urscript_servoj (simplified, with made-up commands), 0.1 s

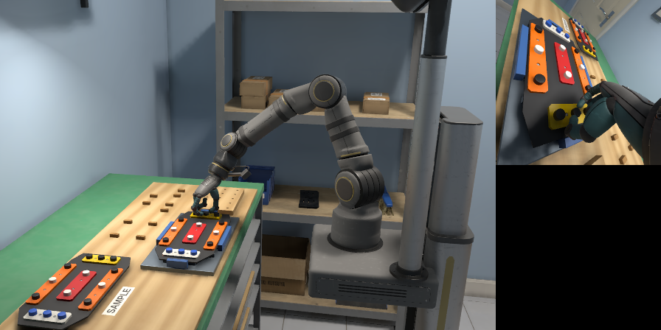R joints 47 21 35 112 35 36 -87, 483 -21 43, 0 0 -100, 71 70 0, 10, tips 15 23 90, 15 54 92, 5 37 55. Torso joints 496. Base. Camera 155 1283 608, 15 -94 -30, -99 -16 1
servoj([0.8223, 0.3689, 0.6037, 1.9628, 0.6191, 0.6257, -1.5246])
rq_move(223)
set_thumb([0.015, 0.023, 0.090])
set_index([0.015, 0.054, 0.092])
set_middle([0.005, 0.037, 0.055])
set_torso([0.496])
set_base([0.000, 0.000, 0.0000])

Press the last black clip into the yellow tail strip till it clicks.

servoj([0.8211, 0.3526, 0.6012, 1.9521, 0.6144, 0.6480, -1.5084])
rq_move(228)
set_thumb([0.015, 0.024, 0.090])
set_index([0.015, 0.052, 0.091])
set_middle([0.005, 0.037, 0.062])
